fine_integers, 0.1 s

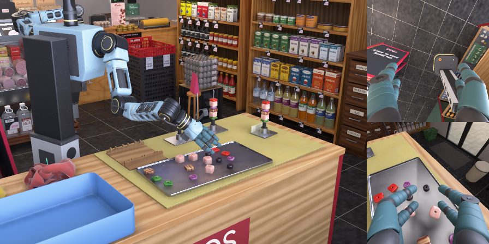R -3 -778 116, 46 -60 -65, -80 -61 -1, 40, tips 19 -28 131, 19 28 131, -19 28 131, -19 -27 131. L 420 341 303, 0 0 -100, 0 -100 0, 112, tips 19 66 131, 19 -66 131, -19 -66 131, -19 66 131. Base. Camera -1312 -1493 751, 79 51 -34, 55 -84 0
-264,-77830,11644,22945,-11394,10607,3968,1858,-2812,13120,1857,2776,13104,-1857,2816,13100,-1857,-2749,13068,41959,34057,30254,31411,1,-46,11170,1856,6610,13104,1857,-6609,13104,-1857,-6609,13104,-1857,6614,13101,0,0,0

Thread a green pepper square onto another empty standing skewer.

-115,-77964,11542,22953,-11398,10595,3960,1857,-2774,13113,1857,2765,13094,-1857,2821,13094,-1857,-2775,13073,42142,33897,30238,31419,2,-60,11170,1856,6610,13104,1857,-6609,13104,-1857,-6609,13104,-1857,6614,13101,-1949,837,-3
